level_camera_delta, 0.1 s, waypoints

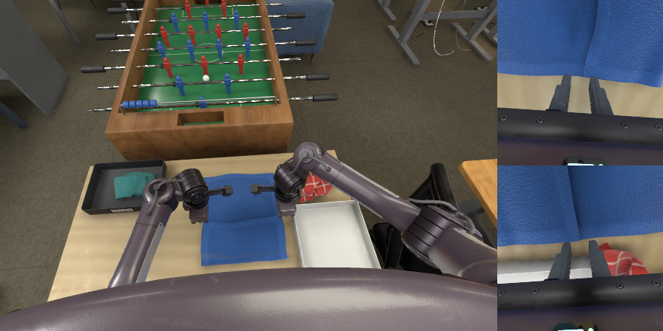R 105 745 292, -1 100 0, -8 0 100, 24. L -143 744 273, 0 100 0, 8 0 -100, 24. Base. Camera 815, 0 85 53, 100 0 0

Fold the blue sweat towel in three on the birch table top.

R500495510500500500509 L500495510500500500509 B500500500
